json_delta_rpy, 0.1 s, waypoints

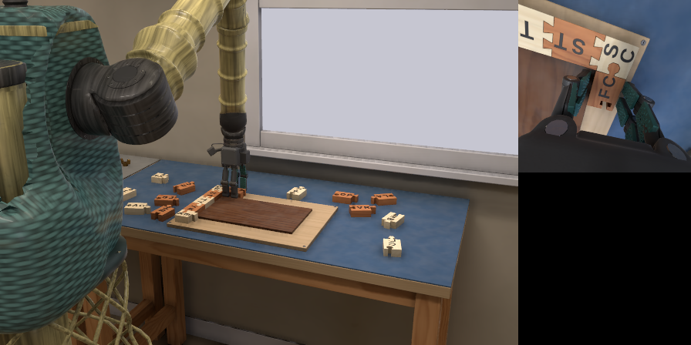R 751 -154 38, 0 0 -100, 100 -9 0, 55. Base. Camera -841 -752 678, 90 29 -33, 30 -95 -1

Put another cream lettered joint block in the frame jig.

{"arm": {"position": {"x": 0.3, "y": 0.0, "z": 12.7}, "rotation": {"roll": -0.2, "pitch": 0.0, "yaw": -0.3}}}
